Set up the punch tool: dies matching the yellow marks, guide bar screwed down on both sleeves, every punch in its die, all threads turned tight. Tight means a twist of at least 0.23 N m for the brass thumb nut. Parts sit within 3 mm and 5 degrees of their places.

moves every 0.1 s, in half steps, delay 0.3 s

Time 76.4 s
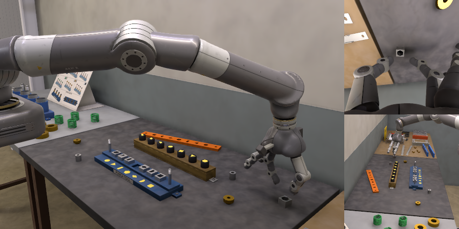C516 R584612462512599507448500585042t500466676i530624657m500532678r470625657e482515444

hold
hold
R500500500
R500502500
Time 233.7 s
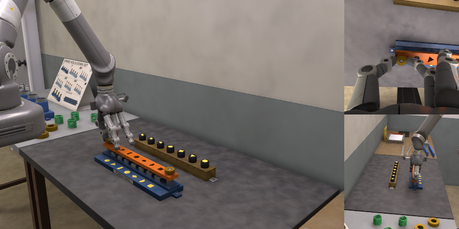C516 R441607545502600497566496425024t500475675i530603673m500522678r470595676e389457523

R500500500500518500500
hold
hold
hold
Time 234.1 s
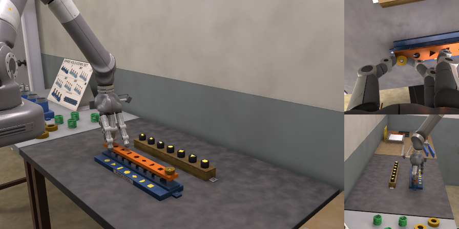C516 R441607545502600497549496413025t500475675i530603673m500523678r470595676e386458524

R499498497t500517494i500504498m500473489
Rt500506498i500501499m500490497
R497496497t500499500i500499500m500501500
Rt500498500i500499501m500502500
R497496497t500497500m500503500
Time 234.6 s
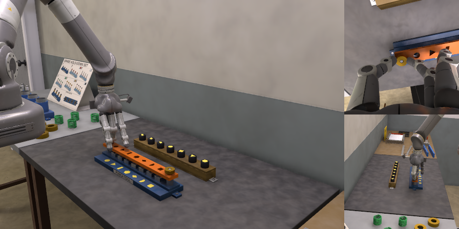C516 R441607545502600497548496412025t500475676i530604673m500523678r470595676e386458524

R498496499t500496500m500503500
Rt500495500i500510494m500505500r500514493
R500498500t500497500i500511492r500517491
Rm500502500r500517490
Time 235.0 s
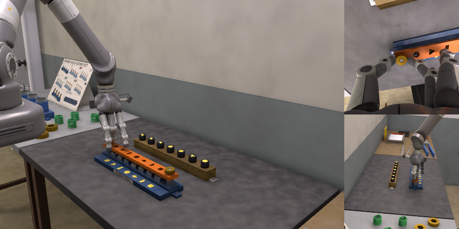C516 R441607545502600497546496412032t500471676i530604673m500526678r470595676e386458524

Ri500512491r500516489
Ri500511491r500514490
R500496500r500511492
R504488502500496500500i500504496r500506495
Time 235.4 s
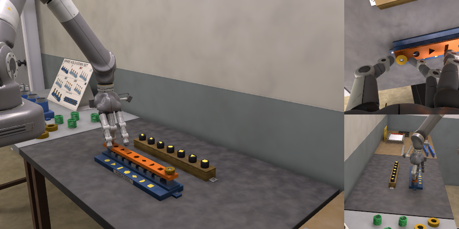C516 R441606545502600497546496411038t500468676i530614666m500530679r470611667e386458524

R523484508500480500500i500505496
R545484518502462501500t500498500m500502500
R563488526501448503500r500502498
R574492531501442503500i500501499
